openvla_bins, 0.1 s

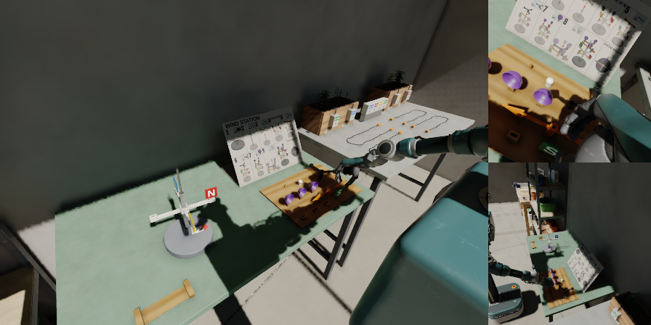R 412 81 952, -16 87 47, -56 -47 68, 20, tips 15 29 124, 24 64 125, 6 65 125, -10 40 66, -21 39 60. Base. Camera 683, 2 -83 -56

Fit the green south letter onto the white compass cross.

127 133 131 128 128 128 54 128 128 128 128 128 128 128 128 128 128 128 128 128 128 128 128 128 128
